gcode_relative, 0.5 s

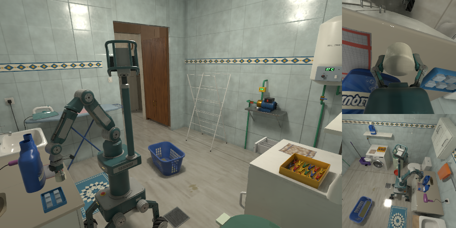R 418 128 864, -1 0 -100, -31 95 0, 57. Base. Camera 516 1332 1553, -61 -74 -29, -76 65 -2

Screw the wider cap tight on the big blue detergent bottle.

G91 G1 X-8.8 Y-3.3 Z27.9 A-0.1 B-0.2 C5.1 S47.0
